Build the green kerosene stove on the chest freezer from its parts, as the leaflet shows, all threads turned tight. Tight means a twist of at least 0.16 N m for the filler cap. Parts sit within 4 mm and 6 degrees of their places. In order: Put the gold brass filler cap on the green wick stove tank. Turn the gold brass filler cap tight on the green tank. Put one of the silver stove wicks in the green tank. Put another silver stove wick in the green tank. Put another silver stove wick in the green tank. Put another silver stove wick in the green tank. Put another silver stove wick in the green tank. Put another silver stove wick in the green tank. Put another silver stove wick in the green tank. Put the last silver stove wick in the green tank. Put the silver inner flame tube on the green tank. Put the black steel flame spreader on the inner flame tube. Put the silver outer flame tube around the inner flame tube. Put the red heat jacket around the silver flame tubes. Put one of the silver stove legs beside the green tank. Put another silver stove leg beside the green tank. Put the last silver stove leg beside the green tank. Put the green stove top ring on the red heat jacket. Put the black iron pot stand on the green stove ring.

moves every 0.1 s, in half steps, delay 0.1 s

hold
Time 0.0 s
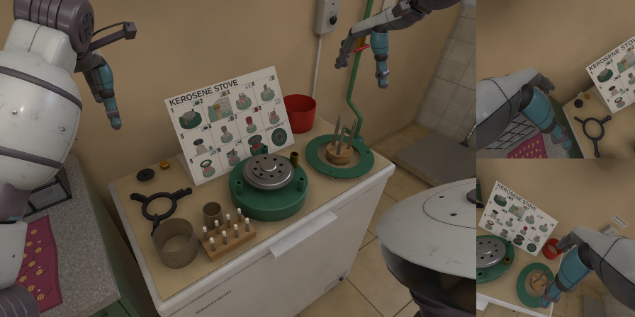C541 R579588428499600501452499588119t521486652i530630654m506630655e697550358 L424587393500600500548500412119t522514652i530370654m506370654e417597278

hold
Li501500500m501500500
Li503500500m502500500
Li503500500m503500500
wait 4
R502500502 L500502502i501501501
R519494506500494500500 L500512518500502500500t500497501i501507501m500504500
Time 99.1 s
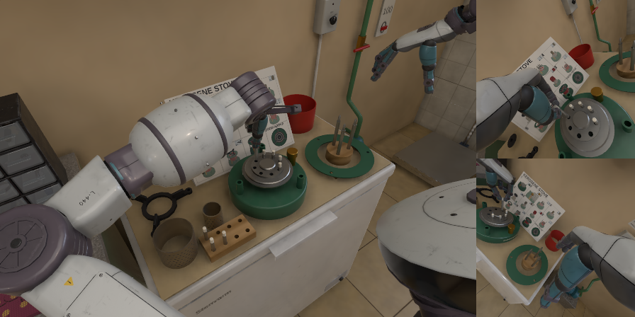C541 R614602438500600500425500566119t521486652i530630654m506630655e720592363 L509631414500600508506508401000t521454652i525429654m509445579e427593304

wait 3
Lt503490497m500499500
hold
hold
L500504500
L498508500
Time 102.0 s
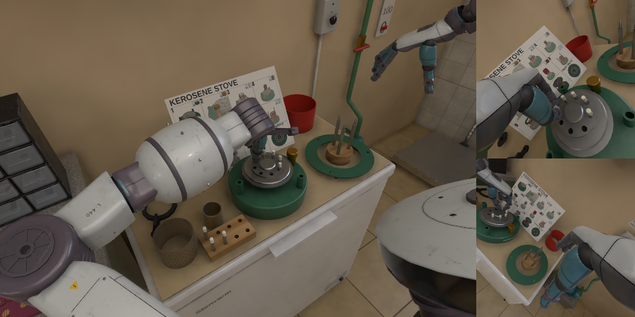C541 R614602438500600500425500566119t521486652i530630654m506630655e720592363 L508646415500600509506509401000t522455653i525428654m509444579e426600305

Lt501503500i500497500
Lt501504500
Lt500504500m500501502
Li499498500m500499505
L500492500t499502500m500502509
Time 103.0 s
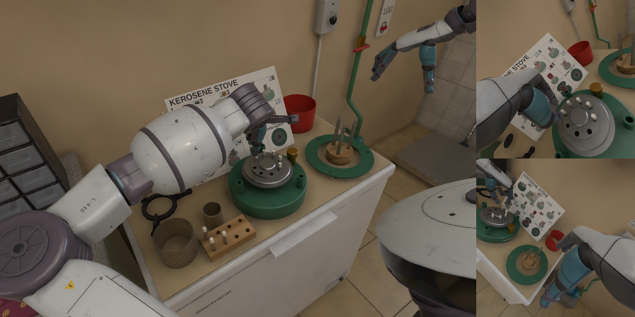C541 R614602438500600500425500566119t521486652i530630654m506630655e720592363 L508635414500600509504509400006t521461653i523422654m509447590e426597304

L469450421500510500500m500499502
L461488406500508500500
L459522407500506500500
L465534418498506500500e464532414
L470538427498508498500e471530417
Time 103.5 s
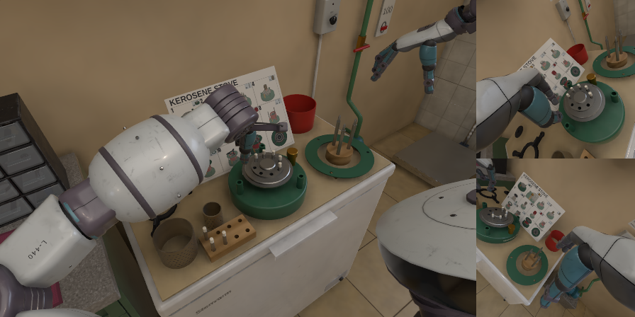C541 R614601438500600500425500566119t521486652i530630654m506630655e720593363 L501627396500599510498510401007t521462654i523422654m509446592e419596285

L475540433498508498500e478526422
L473542435498506500500e478534424
L474540437498506500500e482532426
L474542437498506500500
L474542437498506500500
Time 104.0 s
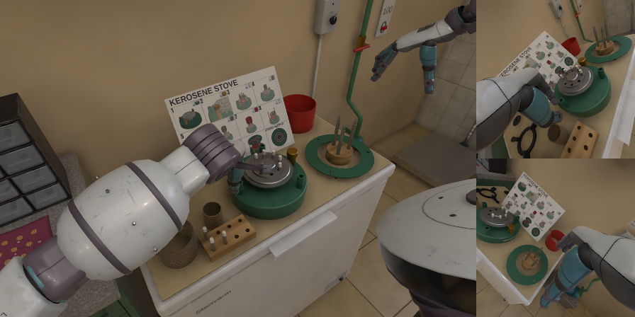C541 R614602438500600500425500566119t521486652i530630654m506630655e720593363 L494638377500600510492510401007t521462654i523422654m509446593e413604265

L476542437498506498500
L474540437500506498500
L474542437500506500500
L474542437500506500500
L481546450498504500500
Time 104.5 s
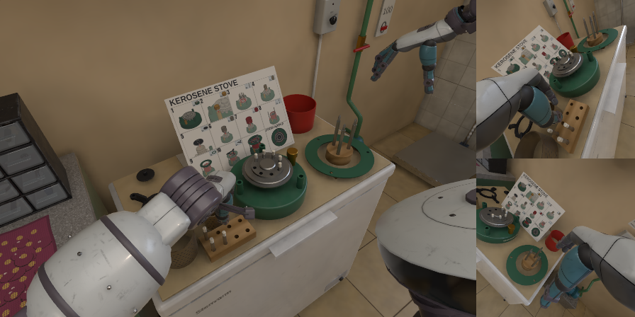C541 R614601438500600500425500566119t521486652i530630654m506630655e720593363 L487649361501600510487510401007t521462654i523422654m509446593e411613244

L490550473e503518459
L497548494498502500500e500510486
L500538502
L500524502
L500512500
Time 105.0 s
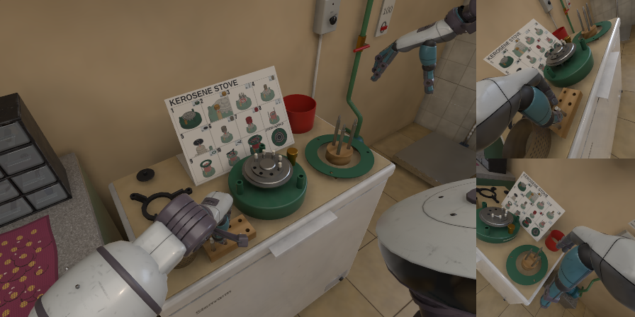C541 R614602438500600500425500566119t521486652i530630654m506630655e720593363 L485660356501600509485509402007t521462654i523422654m509446593e412618234

hold
L500500500
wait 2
Lt500495500i500502501
L500502500t500494500i500503501
Lt500494499i500504500
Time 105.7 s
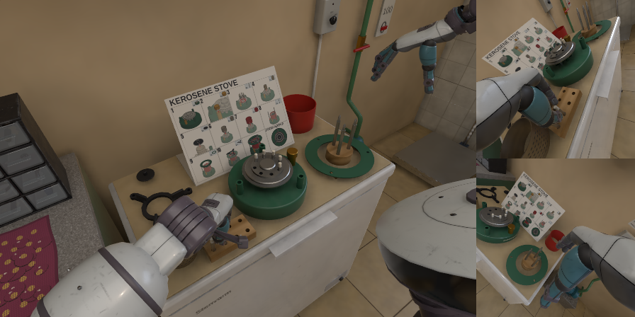C541 R614602438500600500425500566119t521486652i530630654m506630655e720592363 L485660356501600509485509402006t521461654i523422655m509446593e411618234

L500502500t500494500i501507500
L500502500t500495500i501506500
Lt500496500i501506500
L500502500t501497498i501505498
Lt501493497i501508497m500500497
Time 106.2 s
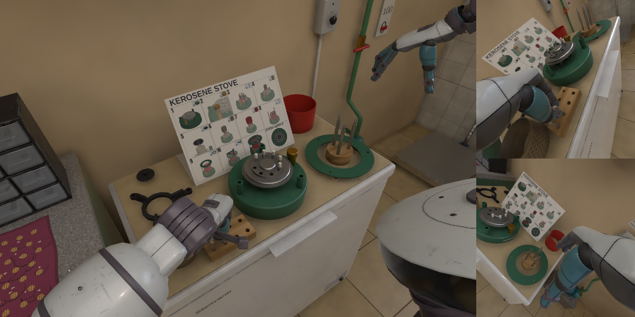C541 R614601438500600500425500566119t521486652i530630654m506630655e720592363 L485661356501600509485509402000t521454654i524428656m509446593e411618234

Lt502488495i502511495m500501496
Lm500500496
Li502511496m500500496
L500492500t501489497m500500496
L500476500m500500496
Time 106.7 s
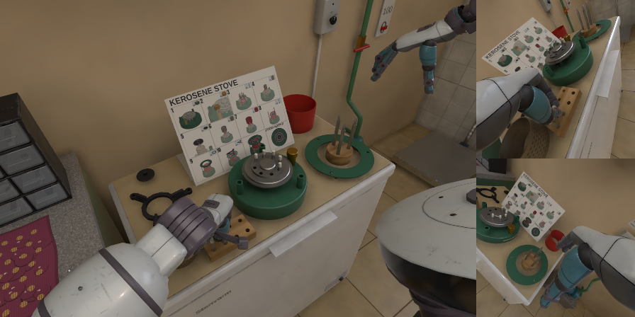C541 R614602438500600500425500566119t521486652i530630654m506630655e720592363 L485661356501600509485509402000t521453652i525430655m509446588e411618234

L502452502500498500500
L507426507500496500500t502489497m500500496
L512404515500494500500e501456536
L517390522500492500500m500500496e500446548
L522386529500490500500e504438564
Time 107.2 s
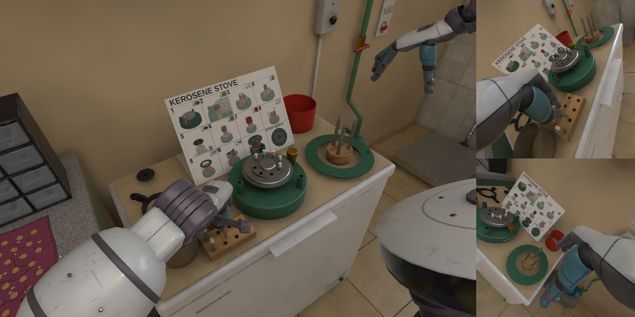C541 R614601438500600500425500566119t521486652i530630654m506630655e720592363 L486647358501600509487509401000t521453653i525429655m509446582e411613238

L529388537498490500500m500499498e506436580
L541412551498490500500e511436595
L556446569500490500500e517442613
L568484586500492500500e522450624
L573508593500492500500
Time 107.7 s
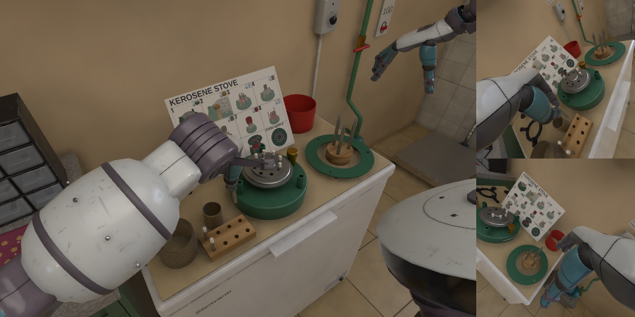C541 R614601437500600500425500566119t521486652i530630654m506630655e720592363 L493624367501600509495509401000t521453653i525429655m509445579e414598259

L575524593500490502500
L575532591502488502500e541476630
L568532584502490500500e541482612
L556528569502494500500e538488590
L539522551502496500500
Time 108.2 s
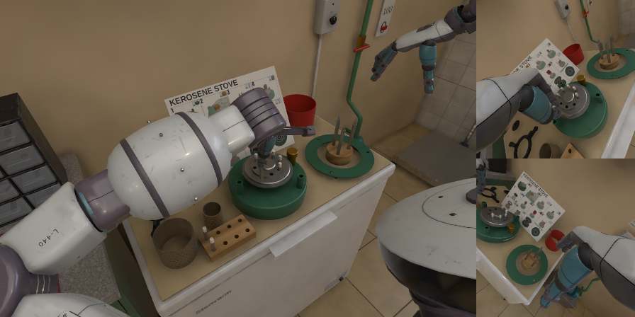C541 R614601438501600500425500566119t521486652i530630654m506630655e720592363 L512627389500600508503508400000t521453653i525429655m509445579e423590291

L525514533504496499500
L512510517
L505504505
Lt503489497m500499500
hold
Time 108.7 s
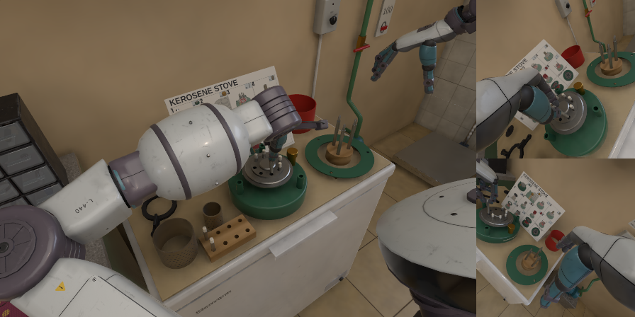C541 R614602438500600500425500566119t521486652i530630654m506630655e720592363 L519631399500600509507509401000t521453653i525429655m509445579e427590301

hold
hold
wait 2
L498502500
L498506500
L498510500
